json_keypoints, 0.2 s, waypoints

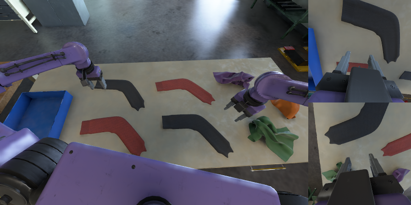R 412 -301 967, 0 -1 -100, 77 64 0, 56. L 439 387 957, 0 0 -100, 25 -97 0, 56. Base. Head 12 60. Camera 114 12 1466, 49 10 -87, 20 -98 0
{"right": {"points": [411.2, -300.3, 1086.6, 382.5, -325.3, 966.7, 441.0, -276.9, 966.6]}, "left": {"points": [439.0, 386.7, 1077.1, 448.8, 349.9, 957.2, 429.7, 423.4, 957.1]}, "base": [0.0, 0.0, 0.000], "head": [0.202, 1.052]}

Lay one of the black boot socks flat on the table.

{"right": {"points": [417.9, -186.5, 1081.5, 389.0, -211.2, 961.5, 447.5, -162.7, 961.5]}, "left": {"points": [473.4, 413.1, 1069.0, 483.5, 375.5, 949.2, 464.1, 449.8, 948.8]}, "base": [0.4, 0.0, 0.001], "head": [0.194, 1.041]}
